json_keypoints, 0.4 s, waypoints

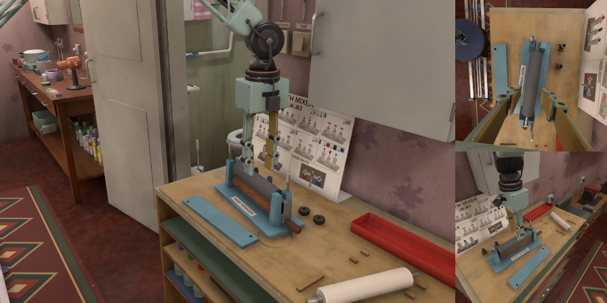R 801 -412 159, 0 0 -100, 99 -15 0, 56. Base. Camera 151 -1112 591, 56 73 -38, 79 -61 0
{"arm": {"points": [801.1, -412.6, 278.6, 763.9, -406.6, 158.6, 838.5, -418.0, 158.6]}, "base": [0.0, 0.0, 0.000]}

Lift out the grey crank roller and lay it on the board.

{"arm": {"points": [802.4, -412.3, 232.7, 763.6, -406.0, 112.7, 841.1, -418.6, 112.7]}}
